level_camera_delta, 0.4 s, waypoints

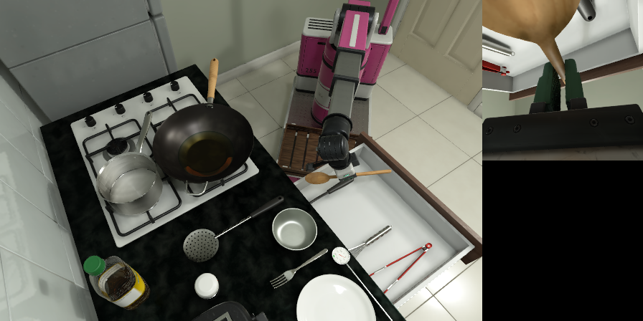R 319 895 552, 46 89 7, -12 -1 99, 10. Camera 1774, -3 82 57, 100 4 0

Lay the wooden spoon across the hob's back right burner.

R408400565493541513490
